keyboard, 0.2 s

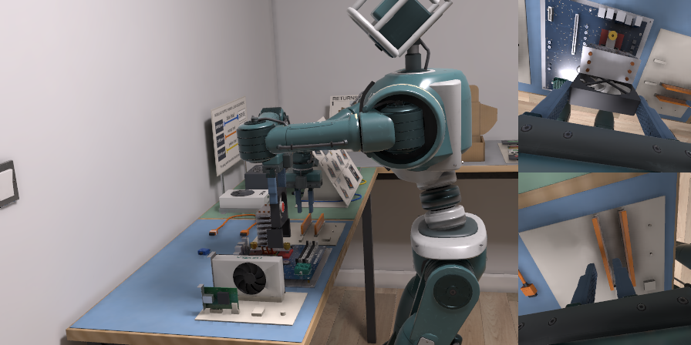R 102 569 1931, 0 100 0, 96 0 -27, 25. L 18 450 1688, 0 100 0, 27 0 96, 92. Base. Camera 638, -2 22 97, 100 8 0

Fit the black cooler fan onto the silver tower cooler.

L> f5 x6
